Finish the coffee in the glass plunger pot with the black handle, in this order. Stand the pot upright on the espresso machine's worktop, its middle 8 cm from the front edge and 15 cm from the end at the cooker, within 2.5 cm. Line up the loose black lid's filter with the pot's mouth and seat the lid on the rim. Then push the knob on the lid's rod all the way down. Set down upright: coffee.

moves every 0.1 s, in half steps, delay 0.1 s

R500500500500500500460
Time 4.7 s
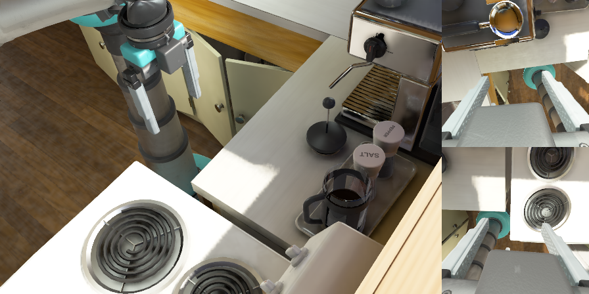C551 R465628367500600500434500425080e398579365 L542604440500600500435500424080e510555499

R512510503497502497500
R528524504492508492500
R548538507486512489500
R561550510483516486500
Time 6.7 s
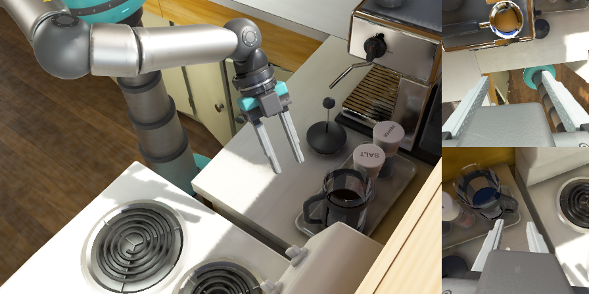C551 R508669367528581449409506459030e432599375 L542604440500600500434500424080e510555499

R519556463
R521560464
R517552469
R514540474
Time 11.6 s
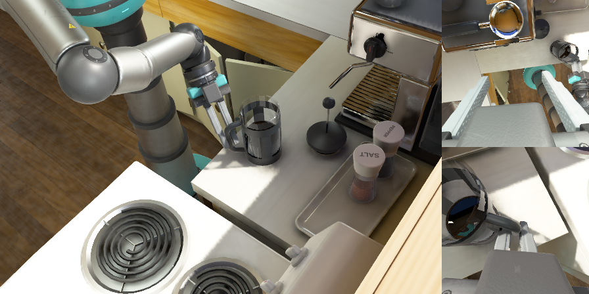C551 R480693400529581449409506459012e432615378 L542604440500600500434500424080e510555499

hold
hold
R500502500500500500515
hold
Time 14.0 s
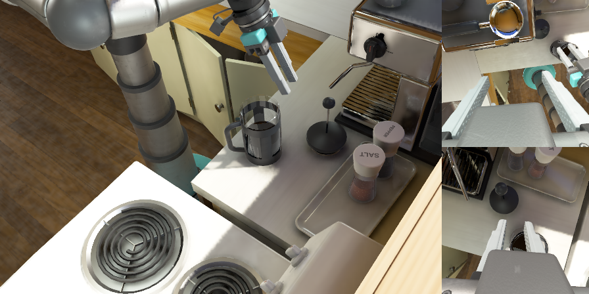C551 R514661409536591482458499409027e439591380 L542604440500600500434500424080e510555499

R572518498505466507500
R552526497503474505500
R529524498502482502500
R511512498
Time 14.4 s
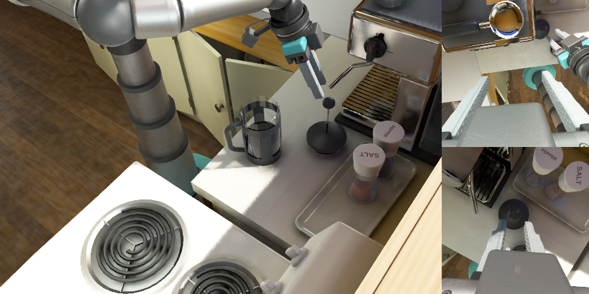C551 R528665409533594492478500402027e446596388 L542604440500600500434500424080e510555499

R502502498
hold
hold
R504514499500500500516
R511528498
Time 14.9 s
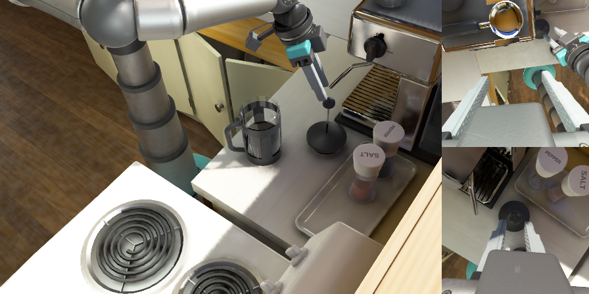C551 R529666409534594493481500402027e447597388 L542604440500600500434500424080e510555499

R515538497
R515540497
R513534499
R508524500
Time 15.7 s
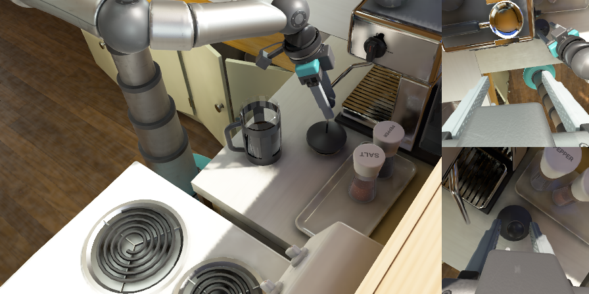C551 R532677408534594493481500402043e450604393 L542604440500600500434500424080e510555499

R500500500500500500460
R500500500500500500460
R500500500500500500461
hold
hold
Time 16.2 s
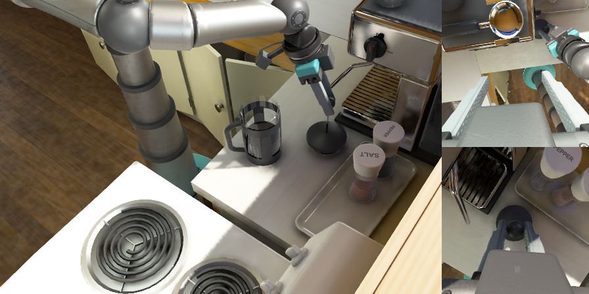C551 R532677408534594493481500402025e450604393 L542604440500600500434500424080e510555499

hold
R500492500
R498476500
R496452499
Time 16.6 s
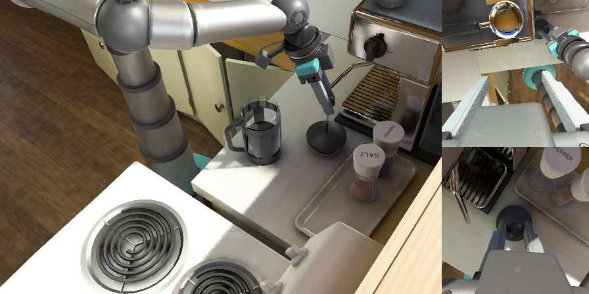C551 R532676408534594493481500402024e450604393 L542604440500600500434500424080e510555499

R494428499
R490412498
R490400500
R488396499
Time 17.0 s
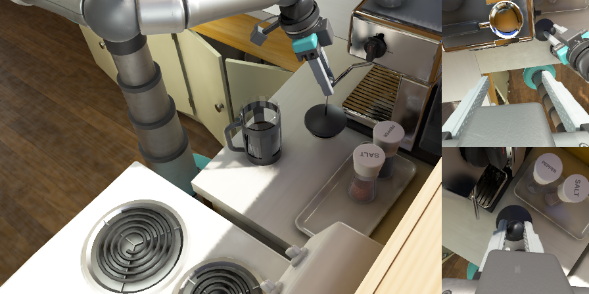C551 R531660408534594493481500402024e448596390 L542604440500600500434500424080e510555499

R486394499
R468404497
R441426497
R417452495
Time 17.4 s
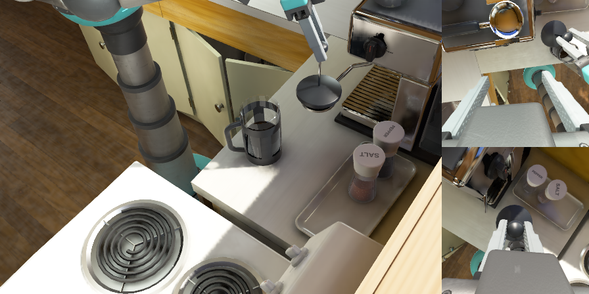C551 R525638408534594493481500402024e444584387 L542604440500600500434500424080e510555499

R400478496
R399500495
R407510495
R429520498
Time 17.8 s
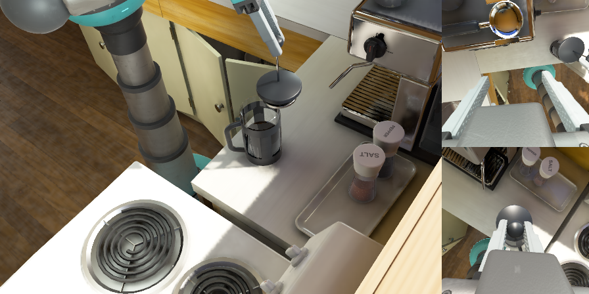C551 R505634407534594493481500402024e429579376 L542604440500600500434500424080e510555499

R463530500
R487530501
hold
hold
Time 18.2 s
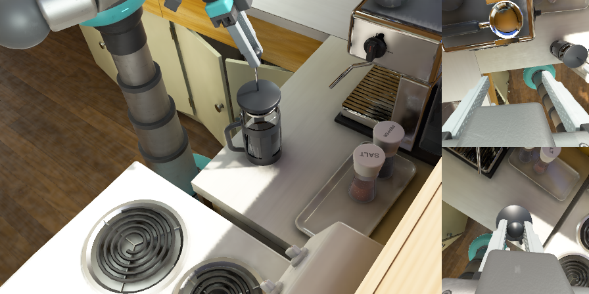C551 R497639407534594493481500402024e422581371 L542604440500600500434500424080e510555499

hold
R500500500
R500502500
R498504500
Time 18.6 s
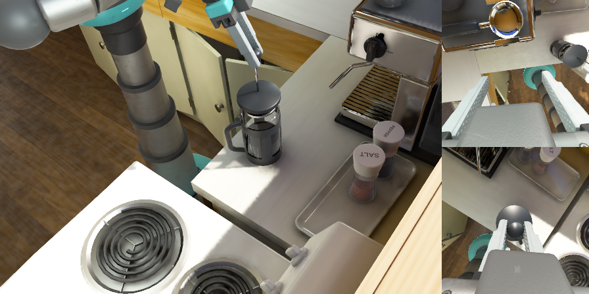C551 R497639407534594493481500402024e422581371 L542604440500600500434500424080e510555499

R498506500
R498508500
R500510500
R500510500
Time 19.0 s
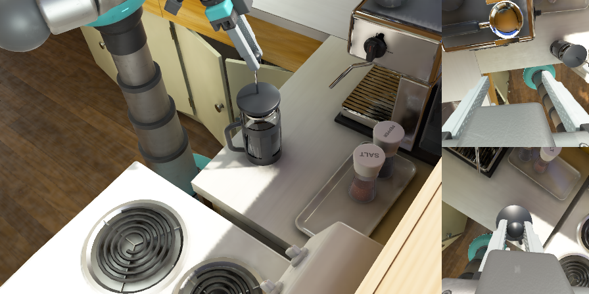C551 R497641406534594493481500402024e422582371 L542604440500600500434500424080e510555499

R500510500
R500510500
R500510500
R500508500
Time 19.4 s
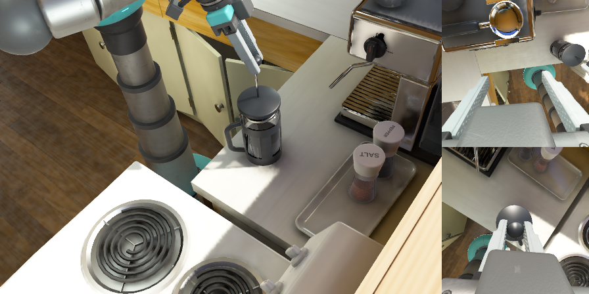C551 R497643406534594493481500402024e422583371 L542604440500600500434500424080e510555499

R500508502
R500510502
R498510500
R500510500
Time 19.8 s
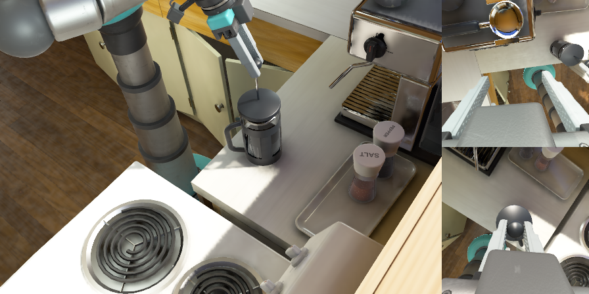C551 R497646407534594493481500402024e423584371 L542604440500600500434500424080e510555499

R500510500
R500510500
R500506500
hold
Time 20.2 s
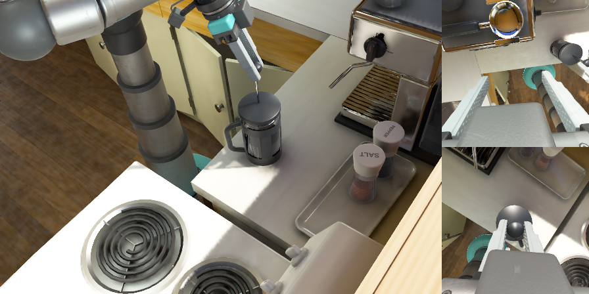C551 R497648407534594493481500402024e423585371 L542604440500600500434500424080e510555499

hold
R500502500500500500510
R500502500500500500509
hold
hold
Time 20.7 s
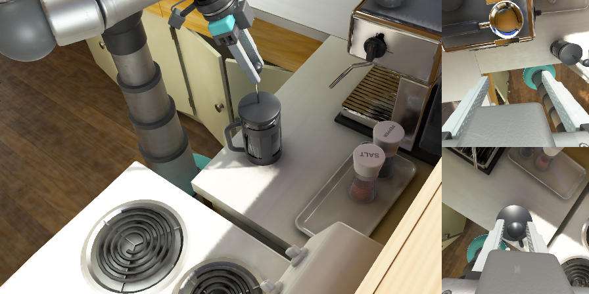C551 R497648407534594493481500402033e423586371 L542604440500600500434500424080e510555499

R498490500
R496472501
R496462501
R496462501
R496472501
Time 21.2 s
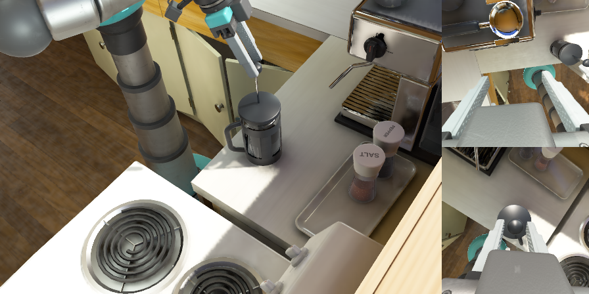C551 R496643407534594493481500402033e422583371 L542604440500600500434500424080e510555499

hold
hold
R500500500
hold
R500500500500500500467
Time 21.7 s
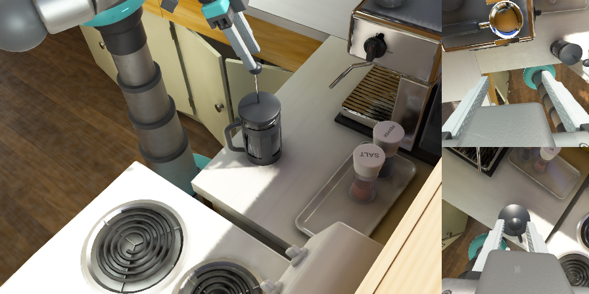C551 R496640407534594493481500402033e421582371 L542604440500600500434500424080e510555499

hold
hold
hold
hold
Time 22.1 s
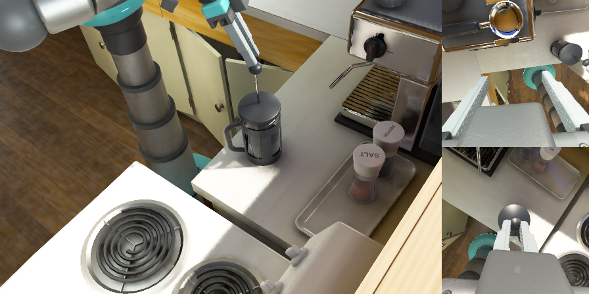C551 R496640407534594493481500402009e421582371 L542604440500600500434500424080e510555499

hold
R500506500
R500516500
R500524500e502504500
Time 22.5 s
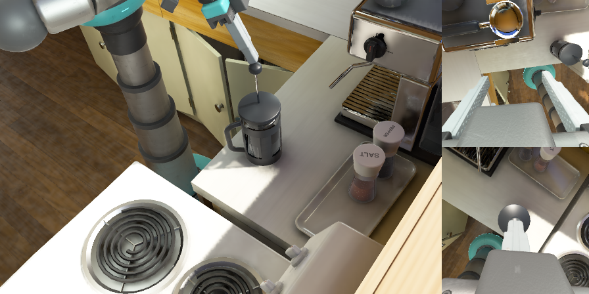C551 R496640407534594493481500402000e421582371 L542604440500600500434500424080e510555499

R500528500
R500530500
R500530502
R500530500
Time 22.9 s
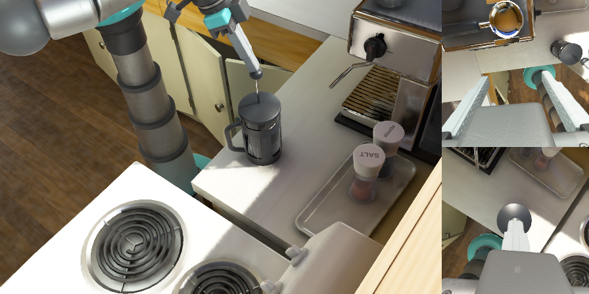C551 R496646407534594493481500402000e422584371 L542604440500600500434500424080e510555499

R500528500
R500526500
R500522500
R500520500
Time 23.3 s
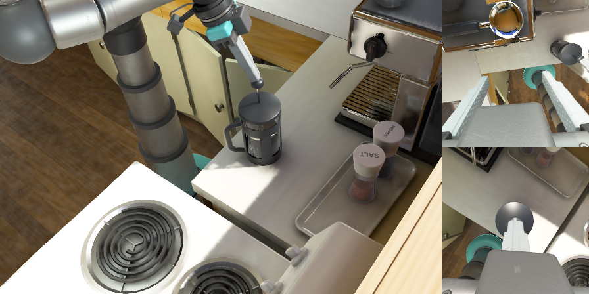C551 R496652407534594493481500402000e422587370 L542604440500600500434500424080e510555499

R500518500
R500518500
R500518500
R500518500
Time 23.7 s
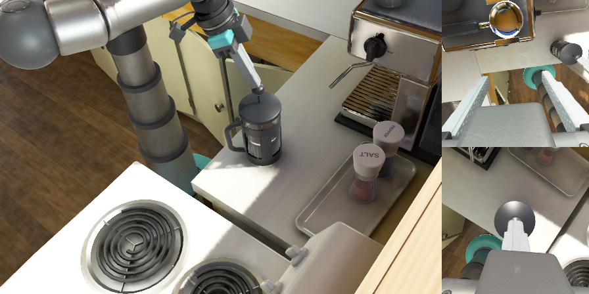C551 R496656407534594493481500402000e423589370 L542604440500600500434500424080e510555499

R500518500
R500518500
R500516500
R500512500
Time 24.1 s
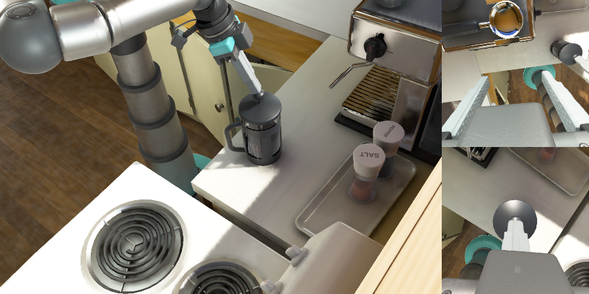C551 R496660407534594493481500402000e423591370 L542604440500600500434500424080e510555499

R500506500
hold
hold
R497474497502500502540
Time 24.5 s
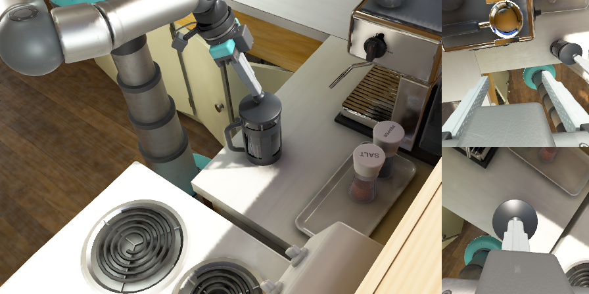C551 R496660407534594493481500402000e423592370 L542604440500600500434500424080e510555499

R495444493500500502540
R490428481500500500540
R482432471500500500540
R484446472500500500540
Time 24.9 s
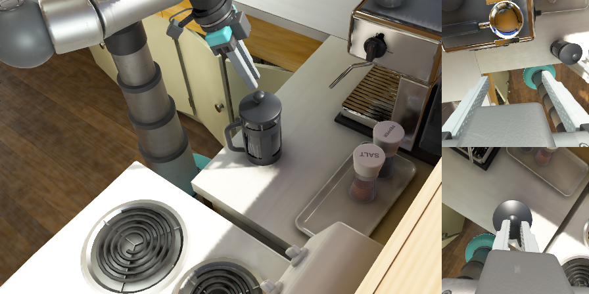C551 R495651405533594493481500402020e420587369 L542604440500600500434500424080e510555499

R488464479500500500540
R494484490500500500540
R498494498500500500533
hold
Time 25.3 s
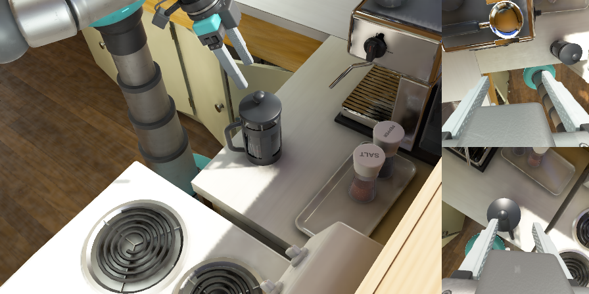C551 R492642400534594493481500402056e415583368 L542604440500600500434500424080e510555499

hold
hold
hold
hold
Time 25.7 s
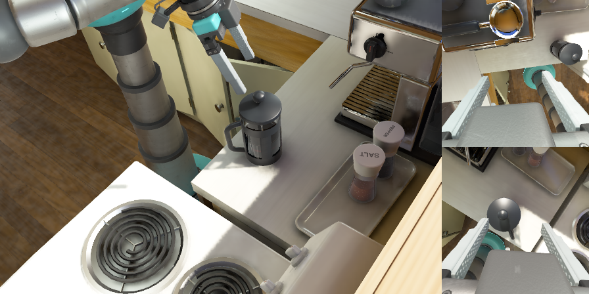C551 R492642401534594494481500402080e415583368 L542604440500600500434500424080e510555499

hold
hold
hold
hold
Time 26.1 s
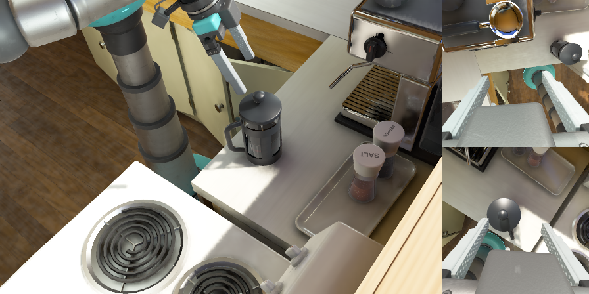C551 R492642401534594493481500402080e415583368 L542604440500600500434500424080e510555499

hold
hold
hold
hold
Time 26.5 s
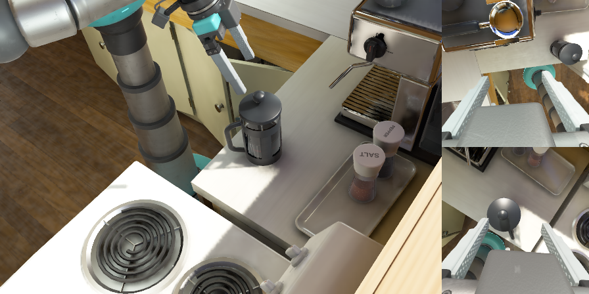C551 R492642401534594493481500402080e415583368 L542604440500600500434500424080e510555499

done
